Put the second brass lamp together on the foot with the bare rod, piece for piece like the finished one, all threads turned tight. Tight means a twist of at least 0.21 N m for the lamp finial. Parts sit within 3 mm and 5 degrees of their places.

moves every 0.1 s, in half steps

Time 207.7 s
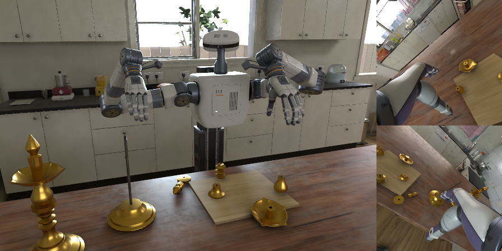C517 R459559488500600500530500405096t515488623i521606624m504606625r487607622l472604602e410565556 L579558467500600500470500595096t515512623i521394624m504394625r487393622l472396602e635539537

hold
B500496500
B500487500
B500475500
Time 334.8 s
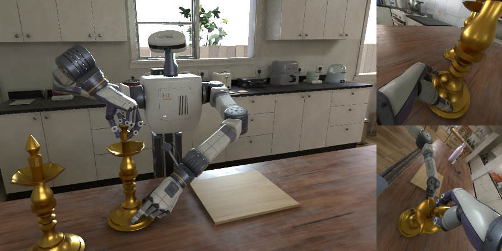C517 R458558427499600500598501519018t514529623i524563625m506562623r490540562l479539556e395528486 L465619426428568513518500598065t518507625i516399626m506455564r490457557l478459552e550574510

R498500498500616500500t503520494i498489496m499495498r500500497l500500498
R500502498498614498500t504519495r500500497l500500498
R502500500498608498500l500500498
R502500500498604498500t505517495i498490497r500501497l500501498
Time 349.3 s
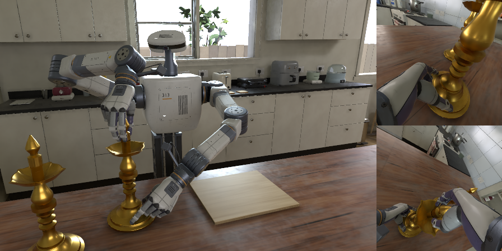C517 R458559427499600500480500402033t515522624i524570625m506571625r490540558l478539553e388520493 L465619426428568513517500598064t518506625i516400626m506455564r490457557l478459552e550573511

R500500498500384500500r500500503l500500502
R497500496500386498500r500500502l500501503
R497502494502388498500r500500502
R495502493502390498500r500500502l500500503
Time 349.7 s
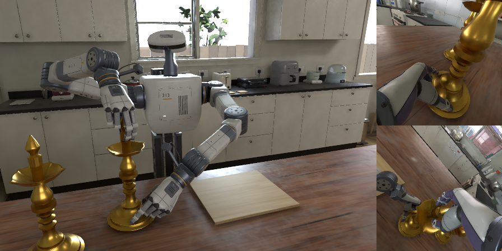C517 R458558428499600500563501423035t515522624i524572625m506572625r490540563l478540558e380527496 L465619426428568513517500598064t518506625i516400626m506455564r490457557l478459552e550574510

R497502494500392500500r500500502e519540468
R499504496500388500500r500500502e542526460
R499506496502386500500t500504500i500496500m500496500r500500502l501500501e564498460
R499502496502384498500e588480458
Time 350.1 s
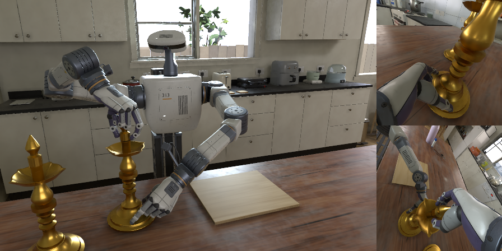C517 R458559427499600500599501487033t515523624i524571625m506571625r490540565l478539559e387531489 L465619426428568513517500598064t518506625i516400626m506455564r490457557l478459552e550573511

R499500496502390498500i500496500
R500500498502426498500t500503500i500496500m500496500
Ri500496500
R498502498500494502500t500499500m500496500
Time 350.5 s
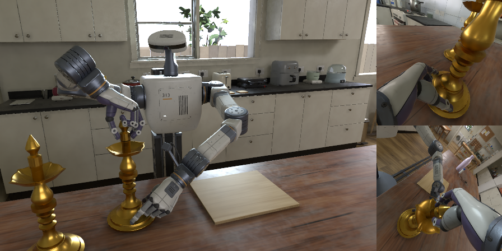C517 R458558427501600500593499538026t515525624i524566625m506566625r490540566l479539560e401530483 L465619426428568513518500598064t518506625i516400626m506455564r490457557l478459552e550573510

Rt501508498i500498499m500498499r500500499l500500499
Rt502521494i499492498m500493497r500500497l500500497
R499502496500524502500t503530490i498487496m500488495
R500502498500566500500t503530489i498486495r500500497l501500497
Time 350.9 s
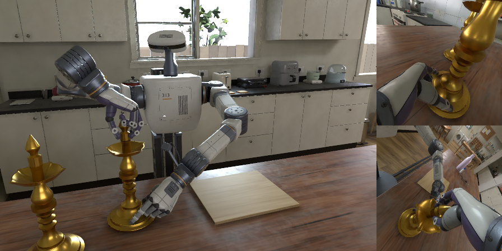C517 R458558427499600500594501534019t515529624i524563625m506562623r490540564l479539558e400530484 L465619426428568513518500598064t518506625i516400626m506455564r490457557l478459552e550573510

R500502498500602500500t504532487i498485494m499488495r500500497l501501498
R500502498500616498500l501501498e412460566
R500502498500616498500t505530488i498486495m499489495r500500497l500500498
R502502498498610498500t505526490i498488496m500491496l500500498
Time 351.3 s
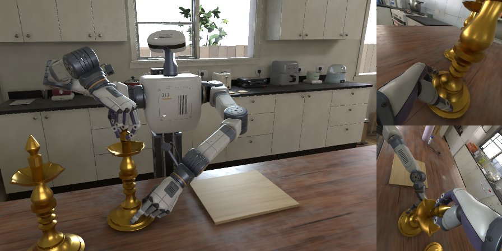C517 R457559427499600500596501472018t514529624i524563624m505562624r490540561l479540555e384523495 L465619426428568513517500598064t518506625i516400626m506455564r490457557l478459552e550573511

R502502498498604498500t505521493i498491497m500493497r500501497l500500498
R502502498500598500500t505518494i498492498m500495498l500501498e504444536
R502502498500594500500t504516495i498493498m500495498r500501498l500501498
R504502497500600500500t504515496r500501498
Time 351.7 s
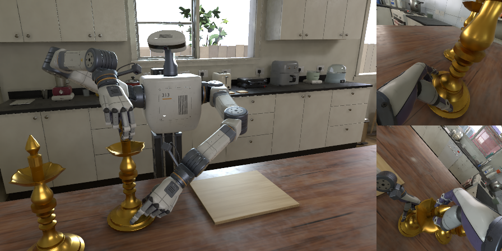C517 R457559427500600501549501413019t514529623i524563625m505563624r490541558l479541552e383512503 L465619426428568513517500598064t518506625i516400626m506455564r490457557l478459552e550574511

R504502497498606502500l500501499e562442506
R502502498498612502500m500495498r499501499l500501499e565476479
R501502496500616502500r499502499e569508452
R501502496500608500500t505516495i499491497m500494498e569524443
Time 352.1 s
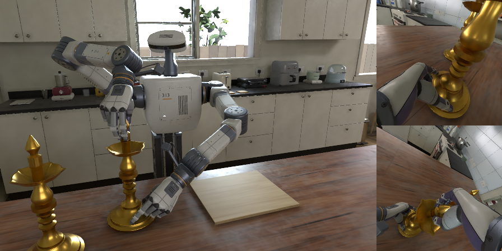C517 R457558427500600500477500403019t514529624i524564625m506563624r490542556l478542551e395506500 L465619426428568513517500598064t518506625i516400626m506455564r490457557l478459552e550574511

R503502495500590502500t505518495m500493498e564530446
R503502495500576502500t505518494e553552442
R503502495500564502500t503512496i499494498m500495498e540576436
R501502496500544502500t501503499i499498499m500499499e526572449
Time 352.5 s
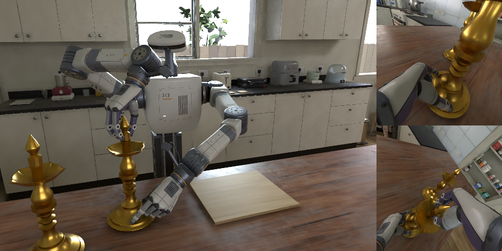C517 R457558427500600499429500429019t514529624i524564625m506563624r490543556l478542551e404515489 L465619426428568513517500598064t518506625i516400626m506455564r490457557l478459552e550574510

R501502496500508502500t500498500i500501500m500501500
R501502496502454502500t501497500i500504500m500504500e464494516
R499502496502410500500t501494500i500506500m500506500r500499501l500500501
R498502498502386500500t502494500i500506500m500506500r500498504l501498503
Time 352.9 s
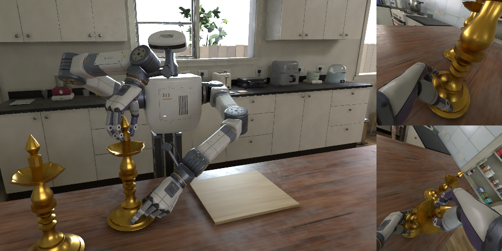C517 R458559427499600500446500416027t514526624i524568625m505568624r490543556l478542551e399518489 L465619426428568513518500598064t518506625i516400626m506455564r490457557l478459552e550574510

R496502499500380500500t501496501m501506501l501497504e405518539
R497502496500380500500m501502501r500499507l500499503e418514541
R497500496500382500500l500500502
R497500496502386498500r500500504l500500502
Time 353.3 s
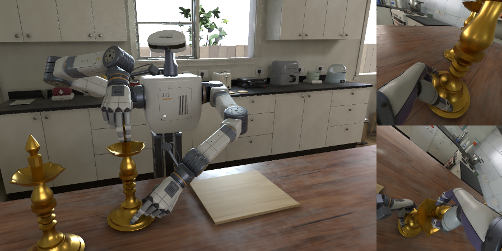C517 R458559427499600500524501403035t515521624i524572625m506572625r490541563l478540555e383522496 L465619426428568513517500598064t518506625i516400626m506455564r490457557l478459552e550573511

R497502494502388498500r500500502
R497502494500390498500r500500502l500500502
R497502494500390498500
R497502496502390500500l501500502
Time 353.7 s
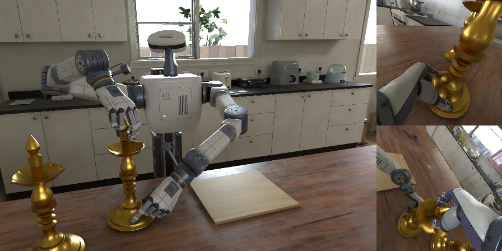C517 R458559427499600500584501446035t515521625i524572625m506572625r490541566l478540558e380530494 L465619426428568513517500598064t518506625i516400626m506455564r490457557l478459552e550573511

R499504496502386500500t500503500i500499501m500498500l501499502e558508460
R499504496502384498500t500506500i500492501m500495500e582486457
R499502496500384498500i500496500m500495500
R502498498500412498500t500505500i500494500m500495500
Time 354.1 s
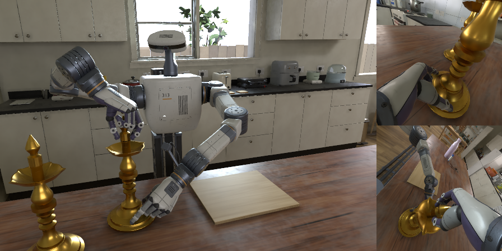C517 R457559427500600500598500520026t515526625i524566626m506568625r490541566l479539559e395529486 L465619426428568513517500598064t518506625i516400626m506455564r490457557l478459552e550573510

R502502498502456500500t500503499i500497499m500499499
R498502498502488502500t501513496i499492498m500495498r500500498l500500499
Rt502525491i498488496m499490496r500500497l501500497
Rt503531488i498485495m499487495
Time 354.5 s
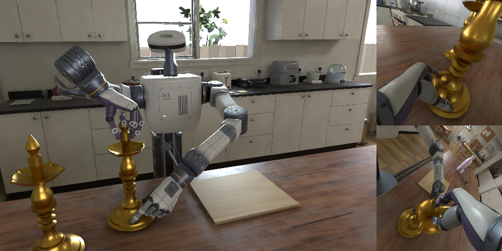C517 R457559427500600500592500539020t515529624i524563625m506564624r490540564l479539558e401530483 L465619426428568513517500598064t518506625i516400626m506455564r490457557l478459552e550573511

R502502498500514502500t504530488i498485495r500500497l501501497
R501502496500554502500m500488495r500500497
R499502496498594500500t503528490i497487496m500490496l500500498
R500502498498614500500t503524492i497489497m500492497r500500497l500500498e406464565
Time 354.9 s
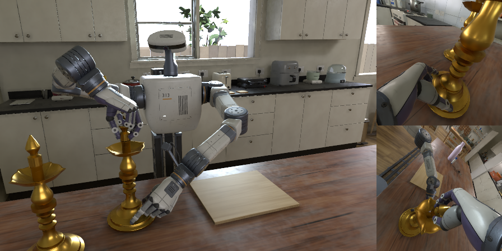C517 R457559427499600500600501507018t515529624i525562625m506563624r490540561l479540555e392528488 L465619426428568513517500598064t518506625i516400626m506455564r490457557l478459552e550574510

R500502498498616498500t502521493i497491497m500494497l500501498
R502502498500610498500t502516495i498492497m500495498r500501497l500501498
R502502498500604498500t502511497i499495498m500497499l500501498
R501502496500600500500t503510498m500498500r500501498
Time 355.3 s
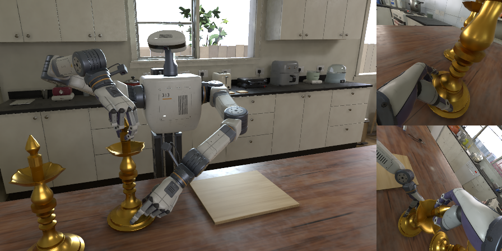C517 R457559427499600500577501437019t513529624i524562625m506564624r490541558l478541552e381519499 L465619426428568513517500598064t518506625i516400626m506455564r490457557l478459552e550574511

R501502496498596500500t504512497m500497499r500501498l500501499e520436531
R502502498498598500500t504514496i498493498m500495498l500501499
R500502498500604500500t505514496r500501499e559438512
R499502496500612502500t505516496i498492498m500494498r500501499e567464486
